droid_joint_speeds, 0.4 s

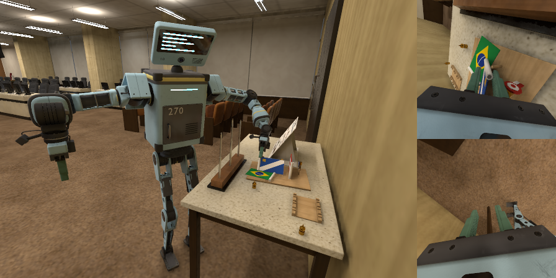R joints 35 85 -25 90 -95 92 90, 356 -599 238, 1 0 -100, -100 -4 -1, 38. L joints 40 85 -75 100 153 -28 -8, 360 398 79, 43 -64 -64, -41 50 -76, 25. Torso joints 519. Base. Camera 1129 -535 568, -78 54 -31, 56 83 2

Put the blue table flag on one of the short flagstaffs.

[0.00, 0.00, 0.00, 0.00, 0.00, 0.00, 0.00, 0.65, 0.00, -0.03, 0.00, -0.01, -0.02, 0.02, 0.02, 0.77, 0.000, 0.000, 0.000, 0.000]
